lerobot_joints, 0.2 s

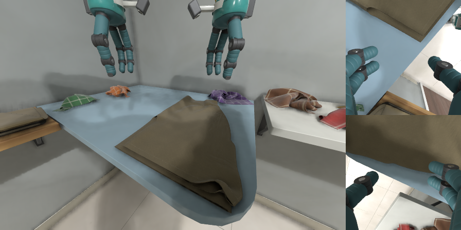R joints 102 53 -59 99 93 -102 69, 495 -115 148, 0 -1 -100, 100 0 0, 70, tips 0 -44 146, 12 43 147, -12 43 146. L joints 111 59 -73 101 -79 92 -113, 495 129 154, 0 -1 -100, -100 -1 0, 70, tips 0 44 146, 12 -43 147, -12 -43 147. Torso joints 423. Base. Head 0 25. Camera 194 0 168, 91 0 -42, 0 -100 0
{"right_j1.pos": 101.7, "right_j2.pos": 53.0, "right_j3.pos": -58.8, "right_j4.pos": 99.5, "right_j5.pos": 93.1, "right_j6.pos": -102.1, "right_j7.pos": 69.0, "right_grip.pos": 55, "right_thumb_x.pos": 0.0, "right_thumb_y.pos": -44.2, "right_thumb_z.pos": 145.9, "right_index_x.pos": 11.5, "right_index_y.pos": 42.8, "right_index_z.pos": 146.6, "right_middle_x.pos": -11.5, "right_middle_y.pos": 42.8, "right_middle_z.pos": 146.5, "left_j1.pos": 111.1, "left_j2.pos": 59.5, "left_j3.pos": -72.5, "left_j4.pos": 100.7, "left_j5.pos": -79.1, "left_j6.pos": 92.2, "left_j7.pos": -113.2, "left_grip.pos": 55, "left_thumb_x.pos": 0.0, "left_thumb_y.pos": 44.1, "left_thumb_z.pos": 145.8, "left_index_x.pos": 11.5, "left_index_y.pos": -42.9, "left_index_z.pos": 146.8, "left_middle_x.pos": -11.5, "left_middle_y.pos": -42.7, "left_middle_z.pos": 146.6, "t1.pos": 422.5, "forward.pos": 0.0, "left.pos": 0.0, "turn_left.pos": 0.0, "pan.pos": -0.1, "tilt.pos": 25.0}

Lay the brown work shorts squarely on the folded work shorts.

{"right_j1.pos": 101.7, "right_j2.pos": 52.9, "right_j3.pos": -58.8, "right_j4.pos": 99.3, "right_j5.pos": 93.1, "right_j6.pos": -102.2, "right_j7.pos": 69.0, "right_grip.pos": 56, "right_thumb_x.pos": 0.0, "right_thumb_y.pos": -44.5, "right_thumb_z.pos": 145.9, "right_index_x.pos": 11.5, "right_index_y.pos": 42.6, "right_index_z.pos": 146.6, "right_middle_x.pos": -11.5, "right_middle_y.pos": 42.6, "right_middle_z.pos": 146.4, "left_j1.pos": 111.0, "left_j2.pos": 59.5, "left_j3.pos": -72.5, "left_j4.pos": 100.7, "left_j5.pos": -79.1, "left_j6.pos": 92.1, "left_j7.pos": -113.2, "left_grip.pos": 55, "left_thumb_x.pos": 0.0, "left_thumb_y.pos": 43.9, "left_thumb_z.pos": 145.8, "left_index_x.pos": 11.5, "left_index_y.pos": -43.4, "left_index_z.pos": 146.6, "left_middle_x.pos": -11.5, "left_middle_y.pos": -42.6, "left_middle_z.pos": 146.4, "t1.pos": 422.5, "forward.pos": 9.1, "left.pos": 29.6, "turn_left.pos": -4.0, "pan.pos": 0.0, "tilt.pos": 25.0}
